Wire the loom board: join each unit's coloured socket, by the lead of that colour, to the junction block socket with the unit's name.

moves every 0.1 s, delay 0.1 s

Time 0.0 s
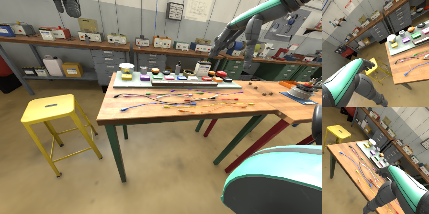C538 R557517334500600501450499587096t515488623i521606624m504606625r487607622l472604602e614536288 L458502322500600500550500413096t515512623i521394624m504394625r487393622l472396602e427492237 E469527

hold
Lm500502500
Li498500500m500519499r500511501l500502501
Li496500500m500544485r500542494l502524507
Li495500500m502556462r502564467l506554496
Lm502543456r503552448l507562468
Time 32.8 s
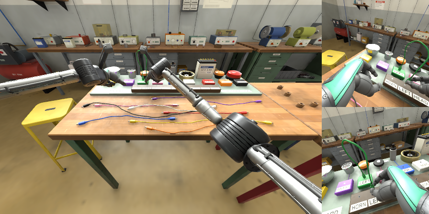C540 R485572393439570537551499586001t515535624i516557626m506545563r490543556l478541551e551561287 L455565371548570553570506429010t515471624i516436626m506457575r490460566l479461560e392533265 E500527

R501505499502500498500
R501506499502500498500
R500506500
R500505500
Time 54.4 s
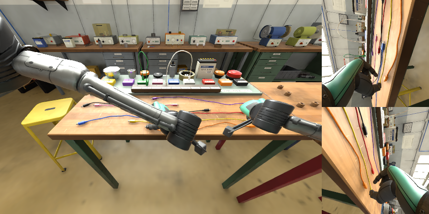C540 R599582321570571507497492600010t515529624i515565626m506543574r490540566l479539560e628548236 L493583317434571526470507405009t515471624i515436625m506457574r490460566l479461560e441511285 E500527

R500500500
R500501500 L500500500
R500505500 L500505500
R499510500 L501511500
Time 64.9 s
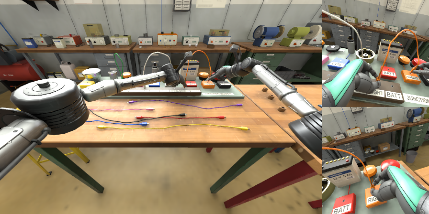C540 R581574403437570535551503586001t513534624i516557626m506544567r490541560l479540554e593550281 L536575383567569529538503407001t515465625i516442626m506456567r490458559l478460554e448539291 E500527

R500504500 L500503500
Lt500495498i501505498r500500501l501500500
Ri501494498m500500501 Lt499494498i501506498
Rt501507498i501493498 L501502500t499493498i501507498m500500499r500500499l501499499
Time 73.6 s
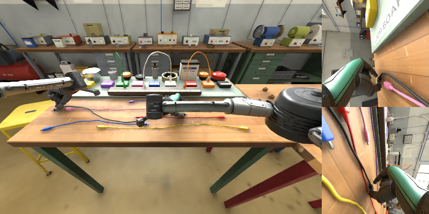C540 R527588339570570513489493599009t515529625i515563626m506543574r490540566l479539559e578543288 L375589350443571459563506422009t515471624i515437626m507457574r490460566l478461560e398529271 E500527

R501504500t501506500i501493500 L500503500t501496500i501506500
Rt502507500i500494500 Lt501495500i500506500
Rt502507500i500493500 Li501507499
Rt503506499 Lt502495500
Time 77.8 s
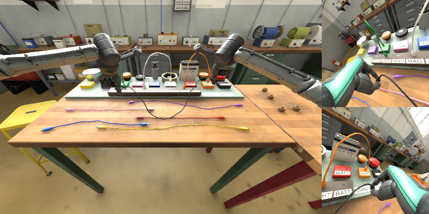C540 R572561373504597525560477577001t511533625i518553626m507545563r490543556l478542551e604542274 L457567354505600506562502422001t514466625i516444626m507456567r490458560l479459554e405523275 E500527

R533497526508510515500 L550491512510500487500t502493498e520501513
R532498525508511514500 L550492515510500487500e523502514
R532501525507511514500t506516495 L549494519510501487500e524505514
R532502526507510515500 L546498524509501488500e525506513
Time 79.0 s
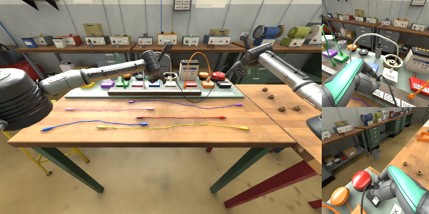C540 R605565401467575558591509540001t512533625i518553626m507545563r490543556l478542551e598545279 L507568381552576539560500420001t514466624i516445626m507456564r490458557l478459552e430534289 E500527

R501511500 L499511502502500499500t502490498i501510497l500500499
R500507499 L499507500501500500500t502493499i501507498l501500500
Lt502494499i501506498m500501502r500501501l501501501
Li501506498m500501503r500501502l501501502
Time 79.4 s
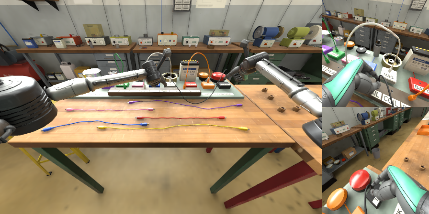C540 R606571402466571561592512537001t512533625i518553626m507545563r490543556l478542551e598548278 L508574384556572542560500420002t514466625i516444626m507455563r490457556l478458551e430537289 E500527

Lt502493498m500501504r500501503l500501502
Ll500501502
hold
hold
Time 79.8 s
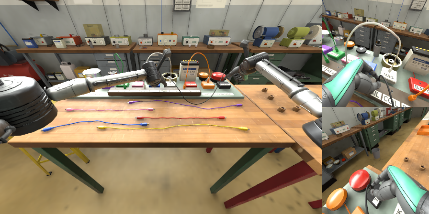C540 R606571402466571561592512537001t512533625i518553626m507545563r490543556l478542551e598548278 L508574384556571542560500420001t514466625i516444626m507456566r490458559l478459553e430537289 E500527

R500500500499500501500 L499500500
R500501500
R500502500498500501500 L499501499500500499500
R500504499498500502500 L499502499
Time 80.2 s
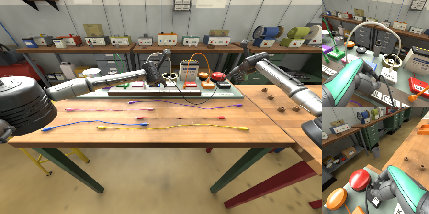C540 R606572402465571561592513537001t512533625i518553626m507545563r490543556l478542551e597548279 L508574384556572542560500420001t514466625i516444626m507456567r490458560l478460554e430537289 E500527

R500504499 L499503499500500499500
R500505499 L499504499500500499500
R500503500 L500504499
R500503500 L500503500
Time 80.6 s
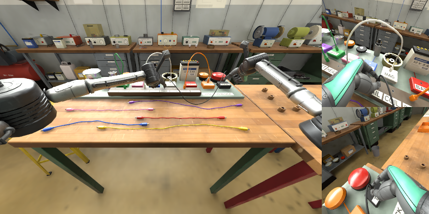C540 R606574402464572559592516537001t512533625i518553626m507545563r490543556l478542551e597548279 L508575384557571542560499420001t514466625i516444626m507456567r490458560l478460554e429538289 E500527

hold
Lt501492498i501507498
Lt501491497i501508497
Lt501490497i501509497m500500499r500500499l500499499
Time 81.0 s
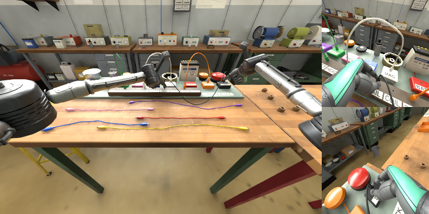C540 R606574402464572560592515537001t512533625i518553626m507545563r490543556l478542551e597548279 L508576384557570542560499420001t514466625i516444626m507456567r490458560l478460554e429539289 E500527

Rt505519495i501484494m500500501 L501502500t501487496i502513496m500500498r500500498
R500505501t506527490i503476489r500500501 L501505501t502480493i504520492
R500508502t507532488i505472487 L501508501t503474489i505527488m500499498l501499499
R499511502499500500500t507533487r499500500 L500510501t503473489i505527487m500499498r499499498l500499498
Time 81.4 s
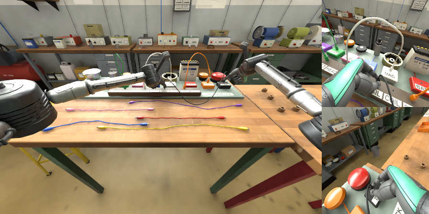C540 R606574402464572560592515537001t512532625i516552626m507545563r490543556l478542551e597548279 L508576384557570542560499420000t514465624i516445626m507456565r490458558l478459553e430539289 E500527

R499512502 L500512502
R499513503m500500499 L501514503t503474489
R499514503 L501514503m500500499
L501512503
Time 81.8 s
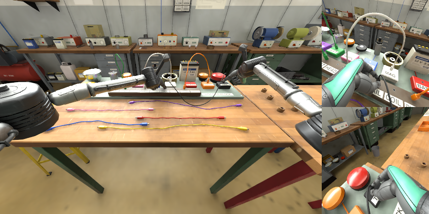C539 R606576403464571560592515537001t512533625i517552626m507545563r489543556l478542551e596549281 L508578385558570542560499420000t515465624i517445626m507455564r490457556l478458551e430541290 E500527

hold
hold
R500505502 L501506501
R500499501t505525491i504479491 L501501500t502480493i503520492
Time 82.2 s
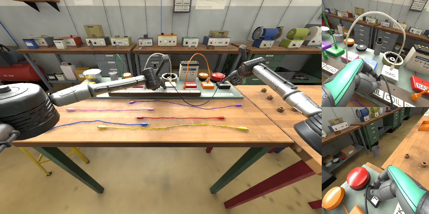C539 R606577403464571560592515537001t512533625i517552626m507545562r489543556l478542551e595549281 L508578385558570543560499420000t515465624i517445626m507455563r489457556l478458551e430541290 E500527

R500499500t502509498i501493498 L501501500t501493498i501507498
R500499500t501500500i500501500 L500501500t501501500i501500500
Rt501499500i500501500 Lt501501500i501499500
Rt501498500i500501500 Lt500502500i500499500
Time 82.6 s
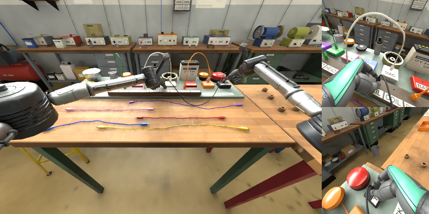C540 R606576402464572559592516537003t511532626i517553626m507545562r489543556l478542551e596549280 L508577384557570542560499420002t515466624i517444627m507455563r489457556l478458551e429540289 E500527

Rt501498500i500502500 Lt500502500i500498500
Rt502496500i500507500m500500502r500499501l500499501 Lt500505500i499494499m500500502r500501501l500501501
Rt503493499i499515499r500499504l500499504 Lt500508500i498489498m500500504r500502504l500500503
Rt503495499i499511499m500499507l500499503 Lt500506500i498491499m500501504r500501504l500501504
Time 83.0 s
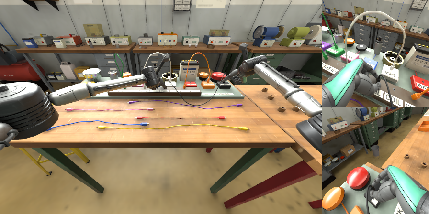C540 R606576402464572559592516537008t512528626i517558626m507545563r489542557l478541552e596549279 L508578384557571542560499420008t515470624i517440626m507455564r490458557l478459552e430540289 E500527

Rt502499499m500497506r501497504l501499506 Lt500502500i499495500m499501507r501503504l501502506
Rt501502499i499501500m500499507r501499505l501499504 Lt500499500r500501506
Rt500503500m499500505r500499505l501499504 Lt500498500i500501500m500499504l501500502
Rt500502500 Lm500500502l501500502
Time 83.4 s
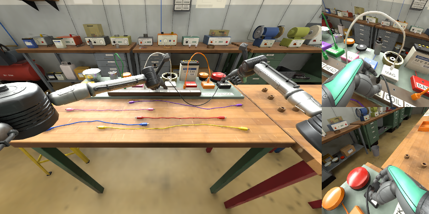C540 R606576402464572559592516537015t515525624i516567625m507543570r490540562l478540557e596549279 L508578384557571542560499420015t515474624i515432626m506456570r490461562l478461557e430540289 E500527

Ri500499500m500500502r500500502 Lm500500502
Rl500500501 Lr500500501
Rm500500501 Lm500500502
R500499499
R501495497 L498496498
R503490494 L495490495e492492498
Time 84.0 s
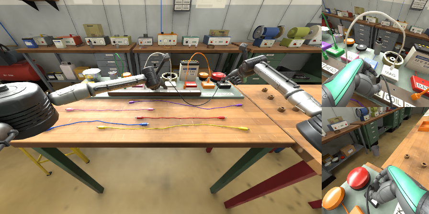C540 R606576402464572559592516537013t515527625i515567625m506543574r490540566l478539560e596549279 L508578384557571542560499420013t515473624i515433625m506456574r490460566l479461559e430540289 E500527

R505484490500500499500 L491484492500500501500e488488497
R506481487499499498500t500502500i500498500 L488481491499501502500t500498500i500502500
R502483486497495494500t500505499i500495499l500500499 L489482490498502506500t500495499i500505499
R496486487496492490500t500502500i500498500l501500500e512492491 L490486489498504510500t500499500i500502500
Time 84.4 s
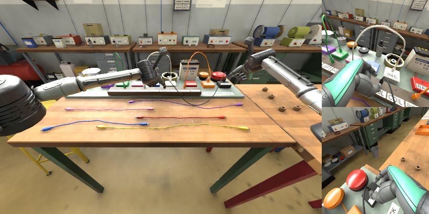C540 R608569398465573558592514538012t515528624i515566625m506543574r490540566l478539560e600548276 L504571380556572541560499420012t515472624i515434625m506456574r490460566l479461559e425536287 E500527

R491489486494490487500 L490489486497505513500t500496499i500505499
R488489484493490485500 L488490485496505515500t500501500i500499500
R484491481492490485500t500499500 L486490483495505516500
R482490479492490485500 L483490482495505516500t500502501
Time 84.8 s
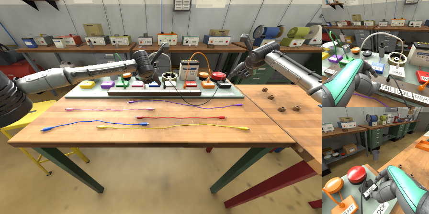C540 R605566392471583549588502548009t515529624i515565625m506543574r490540566l479539560e605545273 L500568375545582536555506416007t515469624i515438625m506456574r490460566l479461559e422531286 E500527

R480491478492489485500 L481490482495505516500
R479492478492489485500 L480491482495505516500e491484493
R478493478492489485500 L478492483495504516500e492484493
R477494478492490485500 L477494484495504516500e492486493
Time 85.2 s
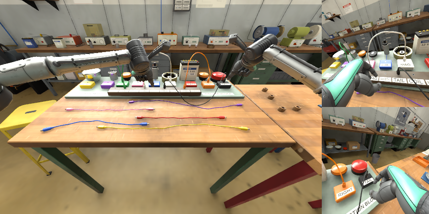C540 R597562382486593534578489562010t515529624i515565625m506543574r490540566l479539560e608543271 L490564367525593527545513412010t515471625i515436625m506456574r490460566l479461559e419525284 E500527

R476496478492490485500 L476496484494505516500
R476498479491490485500 L476496485494505516500
R476498479492489485500 L476496486495505516500
R476499479492489485500 L476498487495505516500
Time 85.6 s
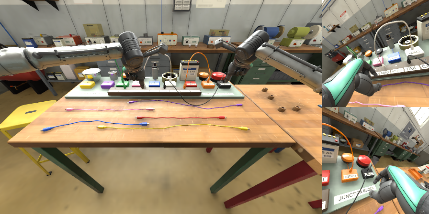C540 R588561373503597522565481574010t515529624i515565625m506543574r490540566l479539560e609542270 L479562360505598519536516408010t515471625i515436625m506456574r490460566l479461559e415520281 E500527

R476501479492490485500 L475499487495505516500
R475503480491490485500 L474500488495504516500
R474504480491489485500e495494505 L474502489495504516500e493492493
R474505480492489485500 L474503489495505516500
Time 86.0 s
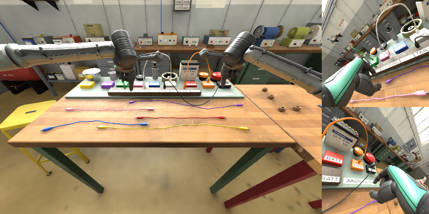C540 R578562364522597513548478585010t515529624i515565625m506543574r490540566l479539560e608541271 L468562355483598512526517405010t515471625i515436625m506456574r490460566l479461559e411518278 E500527

R475507480492490485500 L474503489495505516500
R475509481492490485500 L474504490495505516500
R475511482492490485500 L474507491495505516500
R476514483492490485500 L474509492495504516500
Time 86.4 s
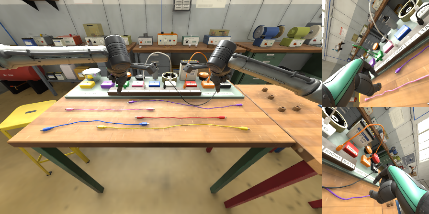C540 R568564356541591507530479593010t515529624i515565625m506543574r490540566l479539560e606539273 L457564351462592508515515402010t515471625i515436625m506456574r490460566l479461559e408516275 E500527

R477517485492490485500 L475511492495504516500e495497495
R479519487492490485500 L477512493495505516500
R482520489492490485500 L481514494495505516500
R486519492492490486500e489499507 L484514496495504516500
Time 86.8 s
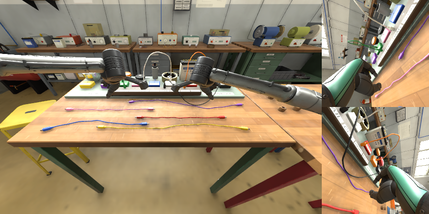C540 R561570350557582505515484598010t515529624i515565625m506543574r490540566l479539560e601540277 L447567348445583505507511401010t515471625i515436625m506456574r490460566l479461559e405515273 E500527

R490516496493492488500 L489513498496504513500
R494511498495494492500 L494509499497503509500
R498506499497497496500 L498506499499502505500
R500502499
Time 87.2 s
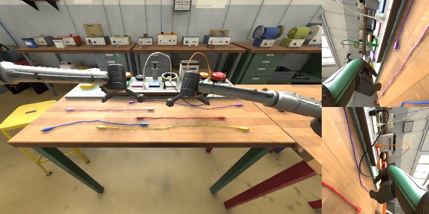C540 R557577348571571505500493600010t515529624i515565625m506543574r490540566l479539560e597540280 L441573347430571504500506400010t515471625i515436625m506456574r490460566l479461559e406516274 E500527

hold
hold
hold
B500506500
B500516500
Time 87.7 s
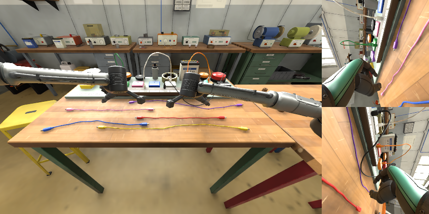C540 R557577348571571505500493600010t515529624i515565625m506543574r490540566l479539560e597540280 L441573347429571505499506400010t515471625i515436625m506456574r490460566l479461559e406516274 E500527

R498499500 B501529499
B501540499
L495501500 B501550499
B501557500
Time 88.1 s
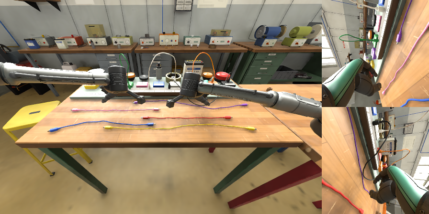C540 R557577348570571505500493600010t515529624i515565625m506543574r490540566l479539560e596540280 L441573347429570505499507400010t515471625i515436625m506456574r490460566l479461559e406516274 E500527

B501561499
B501563499
B501564499
B501562499
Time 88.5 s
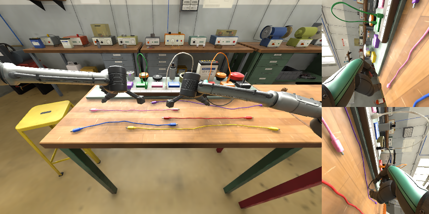C540 R557577348571571505500493600010t515529624i515565625m506543574r490540566l479539560e597540280 L441573347429571505499506400010t515471625i515436625m506456574r490460566l479461559e406516274 E500527

B501557499
B501550500
B501541500
B500530499
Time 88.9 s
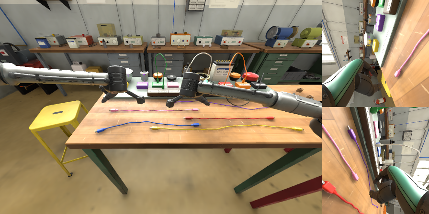C540 R557577348571570505500493600010t515529624i515565625m506543574r490540566l479539560e598540280 L441573347430571505499506400010t515471625i515436625m506456574r490460566l479461559e407516274 E500527

B500518499
hold
hold
hold
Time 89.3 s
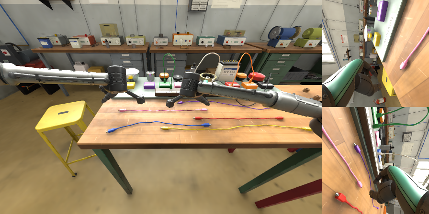C540 R557577348571570505500493600010t515529624i515565625m506543574r490540566l479539560e598540280 L441573347430571505499507400010t515471625i515436625m506456574r490460566l479461559e407516274 E500527

hold
hold
hold
hold
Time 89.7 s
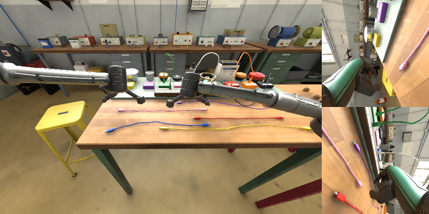C540 R557577348571571505500493600010t515529624i515565625m506543574r490540566l479539560e597540280 L441573347429571505499506400010t515471625i515436625m506456574r490460566l479461559e406516274 E500527

hold
hold
hold
R499505500
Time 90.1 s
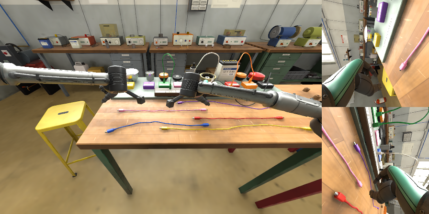C540 R557577348571571505500493600010t515529624i515565625m506543574r490540566l479539560e597540280 L441573347429571505499506400010t515471625i515436625m506456574r490460566l479461559e406516274 E500527

R498512499
R497519499
R496522499
R497521500
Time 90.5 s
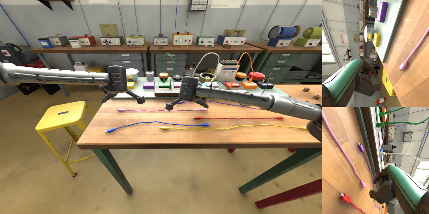C540 R556582348571571505500493600010t515529624i515565625m506543574r490540566l479539560e596542280 L441573347429571505499506400010t515471625i515436625m506456574r490460566l479461559e406516274 E500527

R498517500t500503500i500497500
R499511499501500500500t500505500i500495500
R499507499i500495500
R500503500t500504500i500494500
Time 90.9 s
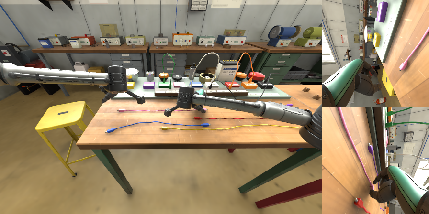C540 R555589348571570505500493600007t515531624i516562626m506543574r490540566l479539560e595546280 L441573347429571505499506400010t515471625i515436625m506456574r490460566l479461559e406516274 E500527

Rt502505500i501495500
R501501500t502505500i501494500
Rt502504500i501493500
Rt502504499i501494498
